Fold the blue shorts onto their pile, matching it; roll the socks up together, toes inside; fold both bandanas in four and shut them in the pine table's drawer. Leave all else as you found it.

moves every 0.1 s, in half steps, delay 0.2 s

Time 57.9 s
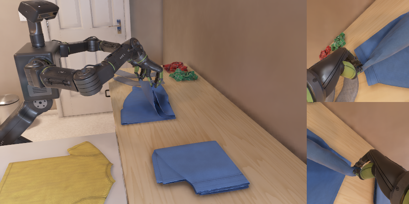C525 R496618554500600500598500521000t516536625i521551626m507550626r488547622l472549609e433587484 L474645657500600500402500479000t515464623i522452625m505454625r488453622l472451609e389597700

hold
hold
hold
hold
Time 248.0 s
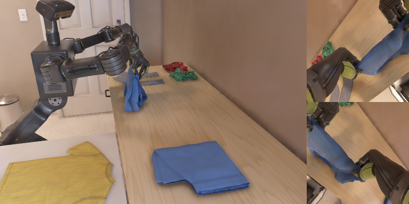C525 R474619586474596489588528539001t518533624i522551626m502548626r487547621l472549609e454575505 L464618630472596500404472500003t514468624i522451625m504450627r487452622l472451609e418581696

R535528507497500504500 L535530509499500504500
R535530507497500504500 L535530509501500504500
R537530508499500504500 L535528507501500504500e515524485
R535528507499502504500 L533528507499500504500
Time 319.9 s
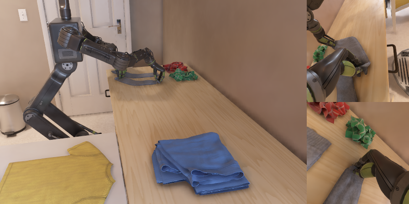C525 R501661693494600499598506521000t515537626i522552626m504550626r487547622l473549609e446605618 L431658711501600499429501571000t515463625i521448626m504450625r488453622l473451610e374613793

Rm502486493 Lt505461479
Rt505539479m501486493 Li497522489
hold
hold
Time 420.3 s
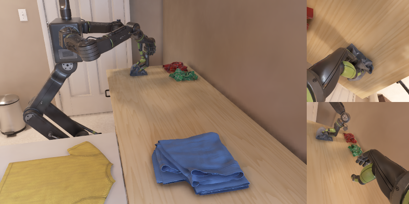C525 R482602640509598515553482583043t515518624i521576625m504576625r488576622l472578609e418573555 L462651733422562493438422494006t517470625i520447626m502450627r487453621l472451610e420579770

L499504504503496466500
L500502502503498464500
L498502502505500464500
L496500501505500468500
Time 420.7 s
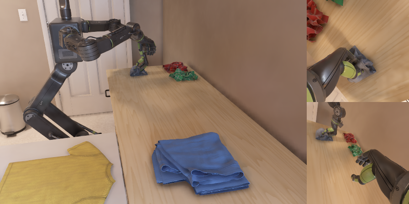C525 R482602640509598515553483583043t515518624i521576625m504576625r488576622l472578609e418573555 L463653733438578492423437490006t517470625i520447626m502450627r487453621l472451610e416577778

L498498502502500480500
hold
hold
L498500500
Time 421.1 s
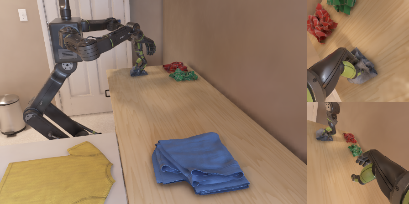C525 R482602640509598515553483583043t515518624i521576625m504576625r488576622l472578609e418573555 L463653734454588494412453489006t517469625i520447626m502450627r487453621l472451610e411575784

hold
hold
L494498501501500486500t500479494i500511496m502506497r500498501l500498500
L492498500504500470500t499493497i501495500m501493499r500491501l498490502
L496498501505500464500t498509499i501481500m500477499r499476501l498477501e479494520
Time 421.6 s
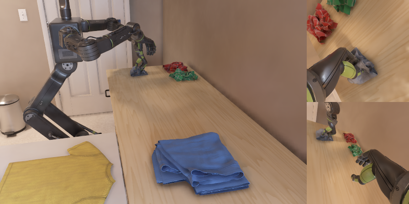C525 R482602640509598515553483583043t515518624i521576625m504576625r488576622l472578609e418573555 L463653734453588494412453489006t517469625i520447626m502450627r487453621l472451610e411575784

L502498500503500466500t498517499i500479499m501474497r500469501l501471499
L506498501503500468500t499519500i500482498m502479498r501479499
L504500501504500472500t499515500i500489499m502490499r501489498
L505498503503500476500t500510499i500495499m501497500l501496499
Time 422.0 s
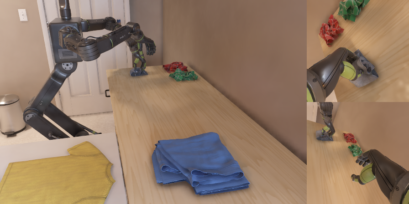C525 R482602640509598515553483583043t515518624i521576625m504576625r488576622l472578609e418573555 L464653734475597497404475488031t515476624i521431627m502430626r486431623l470430611e406574788

L507494504503500478500
L508494502502500482500t500502500l500499500
L508496502501500486500
L508496502500500488500t500498500
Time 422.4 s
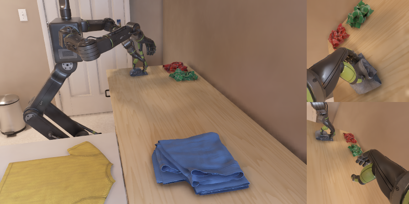C525 R482602640509598515553483583043t515518624i521576625m504576625r488576622l472578609e418573555 L467653734495600499401495487057t515492623i521420625m504420625r487420621l473418609e403577791

L508494502502500490500t500496500
L508492502502500490500t500495500
L506492501502500490500t500495500
Lt500496500
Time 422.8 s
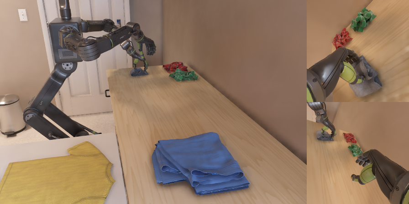C525 R482602640509598515553483583043t515518624i521576625m504576625r488576622l472578609e418573555 L469652734502600500401502487056t515491624i521420625m504420625r487420621l473418609e402578791

L500498502t500497501
Lt500497501
hold
hold
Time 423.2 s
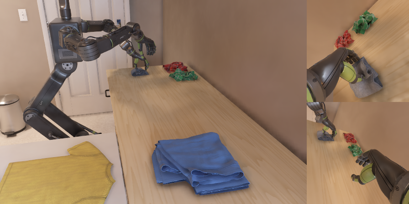C525 R482602640509598515553483583043t515518624i521576625m504576625r488576622l472578609e418573555 L470651734507600501401507487051t515486624i521420625m504420625r487420621l473418609e402579791

hold
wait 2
L496486501499502494500t500509500i500492500m500493500r500492500l500493500e495492505
L494474501500502488500t500511499
L490470500500500488500t500510499m500494500
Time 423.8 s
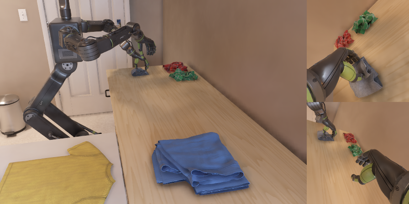C525 R482602640509598515553483583043t515518624i521576625m504576625r488576622l472578609e418573555 L470651734507600501401507487050t515485625i521420625m504420625r487420621l472418609e402579791

L486470499500500488500t500503500
L484472501502500488500l500499500
L480474500502500488500
L478478497502500490500t500499500
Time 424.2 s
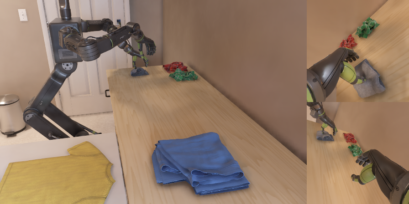C525 R482602640509598515553483583043t515518624i521576625m504576625r488576622l472578609e418573555 L468645734516599501402516488067t515495624i521412625m504413625r487412621l472411609e399578793

L476482497500500490500
L472488496500500490500
L468492497502500488500
L468496497503500486500e489510506
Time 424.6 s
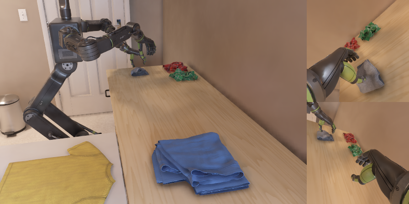C525 R482602640509598515553483583043t515518624i521576625m504576625r488576622l472578609e418573555 L464641734524597502404524488066t515494624i521412625m504413625r487412621l472410609e396578796

L468498497501500486500e489508506
L480500498500500490500e493508503
Le498504502
hold
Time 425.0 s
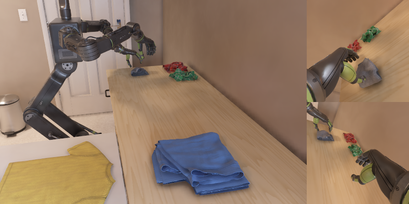C525 R482602640509598515553483583043t515518624i521576625m504576625r488576622l472578609e418573555 L458640733533594504407534488066t515494624i521412625m504413625r487412621l472410609e393580797

hold
hold
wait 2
L501506504500496502500t500509500i500491500m500490500r500491500l500492497
L505514505501492504500t500513500i500490501m500487500r500489500l500490496
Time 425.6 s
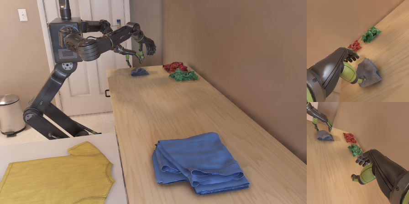C525 R482602640509598515553483583043t515518624i521576625m504576625r488576622l472578609e418573555 L458640733534594504407534488066t515494624i521412625m504413625r487412621l472410609e393581797

L507518506501490504500i500492501r500490500
L505518503499492504500i500495500r500495500l500496498
L502520502500492502500
L500520502
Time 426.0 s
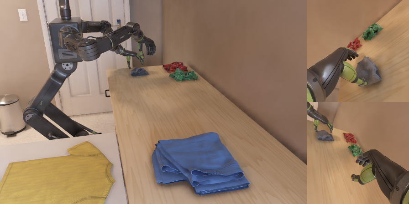C525 R482602640509598515553483583043t515518624i521576625m504576625r488576622l472578609e418573555 L459644734531595506407532483090t515506624i521402626m504400625r487401621l472401605e395582796

L498520502500498502500
L498520502
L498522502
L498522502
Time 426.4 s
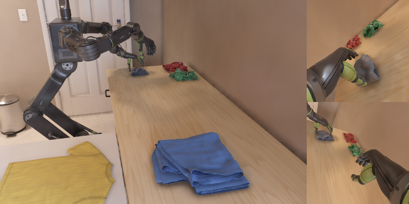C525 R482602640509598515553483583043t515518624i521576625m504576625r488576622l472578609e418573555 L460648734530595506407530480092t515507624i521400625m504400625r487400622l472400605e396585794

L498520502
L496518499
L498510500
hold
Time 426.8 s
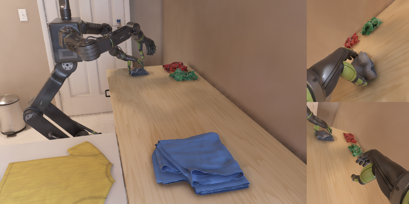C525 R482602640509598515553483583043t515518624i521576625m504576625r488576622l472578609e418573555 L460653734529595506407530480092t515507624i521400625m504400625r487400622l472400605e396588794

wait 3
L500498502t500490500i500510500m500511500r500511500l500506503
L504500503t500488500i500512500m500512500r500512500l500507503
L505500503500498498500t500490500i500510500m500512500r500512500l500508503
L504498501501500496500t500490500i500510500m500512500r500512500l500509502e507496495
